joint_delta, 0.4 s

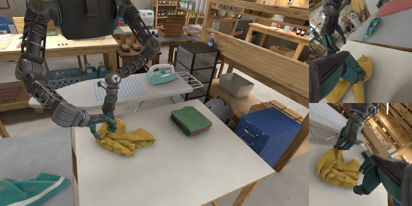R joints 36 27 -28 61 85 -78 -101, 591 -208 144, 21 19 -96, -17 97 16, 47, tips 15 16 124, 21 78 125, 4 78 125, -12 79 122. L joints 52 13 -95 88 23 -50 53, 436 -118 87, 0 0 -100, -75 67 0, 0, tips 15 -39 125, 21 -49 125, 3 -47 126, -13 -47 122. Torso joints 510. Base. Camera 1173 -431 740, -61 54 -57, 63 77 5

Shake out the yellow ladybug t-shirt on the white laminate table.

R506457478426488510410501t500500500i500500500m500500500r500500500 L500500500500501501499500t506459477i497524487m502513492r500499500
